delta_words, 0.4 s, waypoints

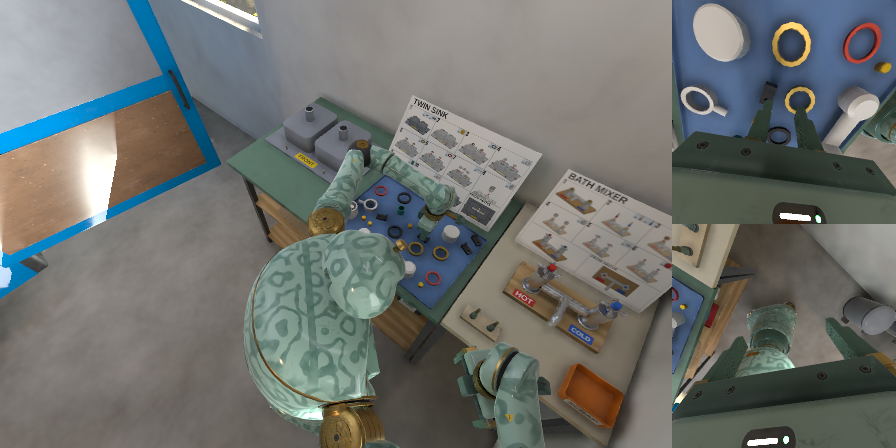R 265 775 92, 0 100 0, 12 0 -99, 110. L 297 981 620, -1 100 0, -62 -1 -78, 32. Base. Camera 1067, -2 83 56, 100 3 0

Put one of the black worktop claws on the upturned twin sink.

R right 0 L right 12 down 26 away 19 cw 6 tipright 1 B500500500
